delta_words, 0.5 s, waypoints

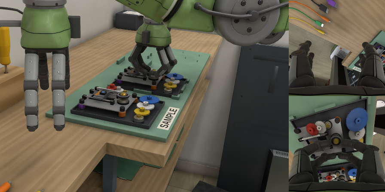R 38 327 899, 1 100 1, 87 0 -49, 21, tips 18 -20 131, 18 17 131, -18 10 128, -18 -10 128. L -137 232 499, 0 100 0, -15 0 99, 126, tips 18 74 147, 18 -74 147, -18 -74 147, -18 74 147. Base. Camera 374, 2 40 92, 100 -6 0

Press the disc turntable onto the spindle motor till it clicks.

R up 1 tipaway 0 open 3t500498500i500502500m500503500r500497500 L right 1 up 1 B500500500
